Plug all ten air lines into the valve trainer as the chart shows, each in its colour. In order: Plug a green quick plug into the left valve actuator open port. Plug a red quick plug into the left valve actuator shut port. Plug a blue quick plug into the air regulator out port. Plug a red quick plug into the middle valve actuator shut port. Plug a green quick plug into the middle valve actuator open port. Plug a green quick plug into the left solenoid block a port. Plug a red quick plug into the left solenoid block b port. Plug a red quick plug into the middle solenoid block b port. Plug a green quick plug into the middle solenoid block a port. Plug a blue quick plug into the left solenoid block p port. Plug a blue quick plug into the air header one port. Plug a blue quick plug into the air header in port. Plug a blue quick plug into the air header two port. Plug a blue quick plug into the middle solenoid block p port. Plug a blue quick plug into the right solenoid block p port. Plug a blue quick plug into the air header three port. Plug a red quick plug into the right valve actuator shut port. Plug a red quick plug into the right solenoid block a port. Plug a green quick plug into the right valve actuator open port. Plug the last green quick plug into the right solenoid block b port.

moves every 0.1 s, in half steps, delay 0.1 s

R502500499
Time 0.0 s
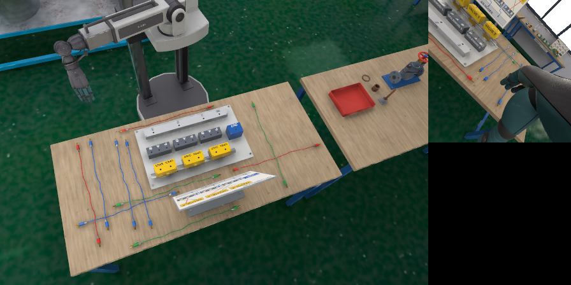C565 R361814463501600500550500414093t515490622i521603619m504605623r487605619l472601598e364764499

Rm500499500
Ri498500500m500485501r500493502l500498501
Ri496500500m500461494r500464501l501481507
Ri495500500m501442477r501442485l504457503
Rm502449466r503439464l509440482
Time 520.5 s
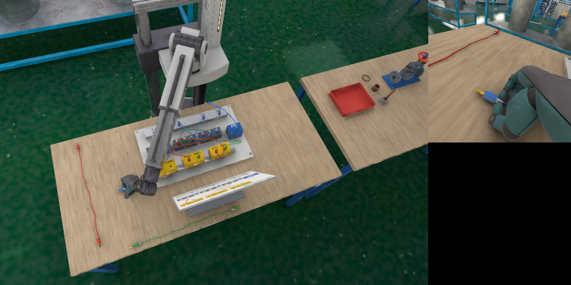C565 R410873352462590478450500586000t518536604i519557604m506536587r491531578l481532570e453820363

Rt500507496i501493496m500498496r501499496l502499496
Ri501493496m500498496r501499496
R500494500t500505498i501494497m500498496r500499496l502500496
R500488500t500506498i501493497m500498496r500499496l502499496
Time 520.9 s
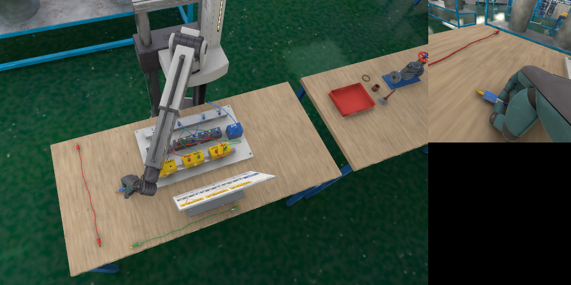C565 R410873352462590478450500586000t518538603i519556603m506534582r492530574l483531566e453820363

R502480499i501494497m500499496r500499496l501499496
R502474499t500504499i501496498m500499496r500499496l501499496
R504466501t500504498m500499496r500499496
R505464502m500499496r500499496l500500498
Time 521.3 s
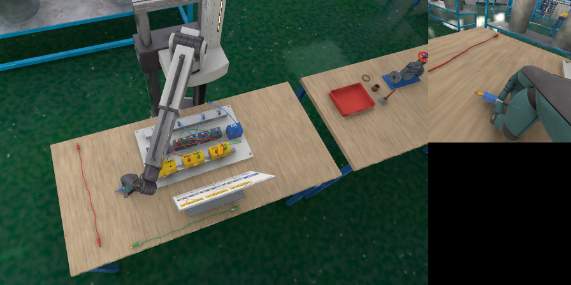C565 R410867352462590478450500586000t518538604i519556604m507533577r492529570l484530561e453816364

R505474502i501495497m500500496r500500496
hold
hold
hold
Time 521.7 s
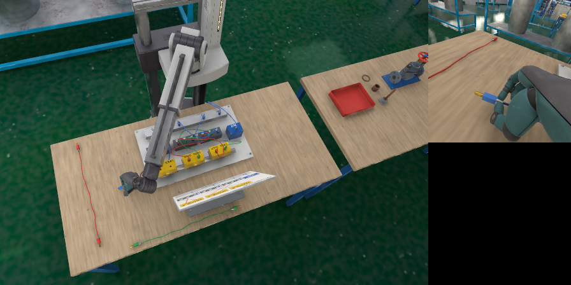C565 R411864353462590478450500586000t517538604i520556604m507533574r492529567l483530559e453813364

hold
R498484507498500501500
R497464514494502502500
R498442518492502503500
R501424515490500502500
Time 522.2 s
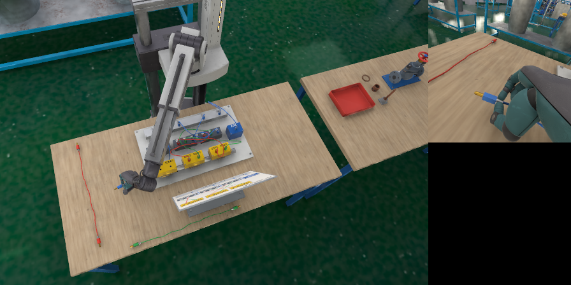C565 R410859355461589476450502587000t517538604i520556604m507533574r492529567l483530559e453807368

R509412507486498503500
R519406500486498503500
R528406490487496505500t501505497m500500498r500500497l501501499
R534412483487492505500t501506497i501494496
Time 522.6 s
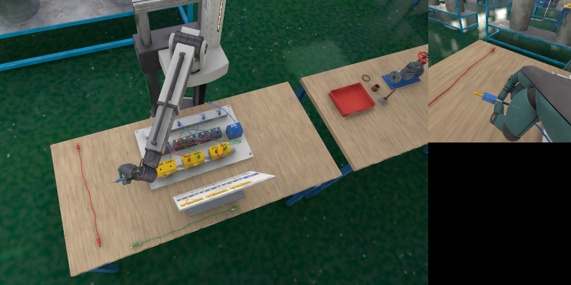C565 R413840356460586467449509586000t517538604i520556604m507533573r492529567l483530559e457790373

R534430481488480507500t501507496i501493495m500500497l501501499
R528448484490468508500t501508496i501492495r500500497
R522466490495464510500t501509495i502492495
R515480495497468510500t501508496
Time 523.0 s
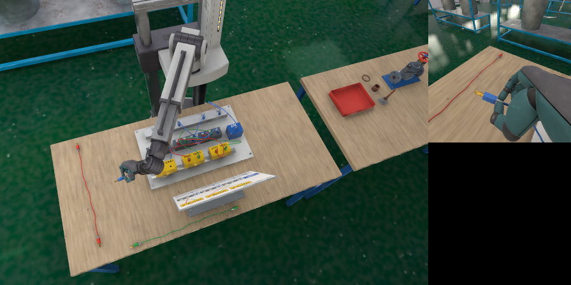C565 R419826352463581454435513575000t517538604i519555603m507533570r492529565l483531557e464781380

R508490497498480507500t501507496i500494496l500500499
Ri496496497
Rt502504498i497497499l500500501
R501502497500500500500i500496498m500500501r499501499
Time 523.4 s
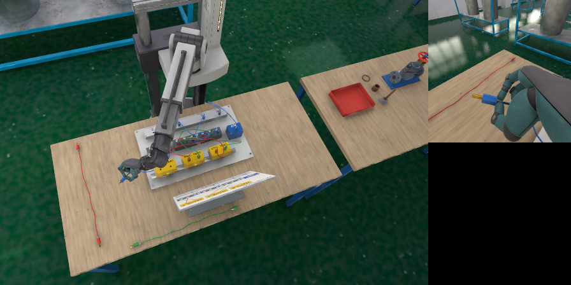C565 R420824351466579449426510566000t517538604i519555603m507533570r492528564l483531556e466781384

Rr499501500l501500502
Rm500500502l501500502
hold
B497501500
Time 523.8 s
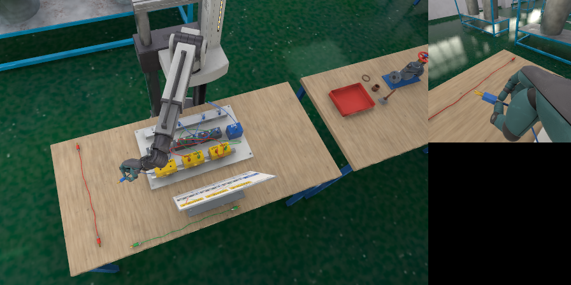C565 R421824351466579449426511566000t517538605i519555603m507533572r492529565l483531557e466781384

B491503500
R501498502 B482506500
B472510500
B463513500
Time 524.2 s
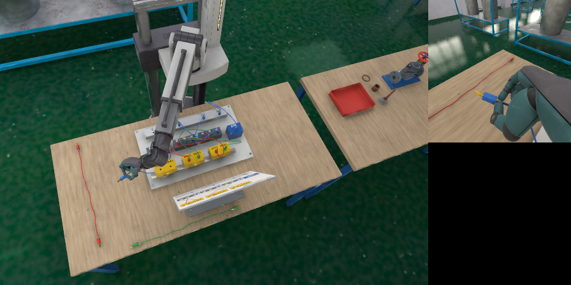C565 R420825356466579450426510566000t517537605i519555603m507533572r492529565l483531558e465781391

B455515500
B448517500
B443519500
B439520500
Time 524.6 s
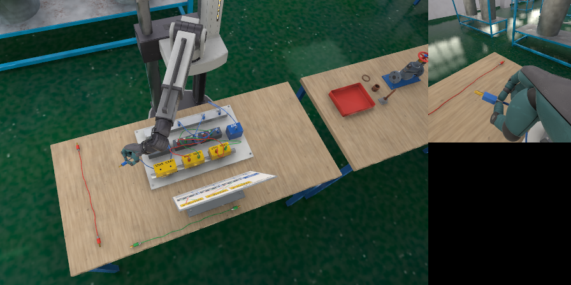C565 R419825377466579450426510566000t517537605i519555603m507533572r492529565l483531558e464781413

B435521500
B432522500
B432523500
B433522500
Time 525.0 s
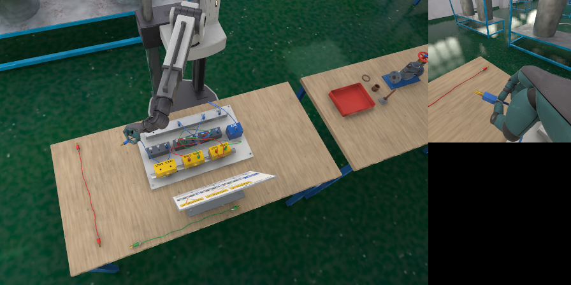C565 R418824406466579449426511566000t517537605i519555603m507533572r492529565l483531558e463781443

B436521500
B440520500
B445518500
B451516500
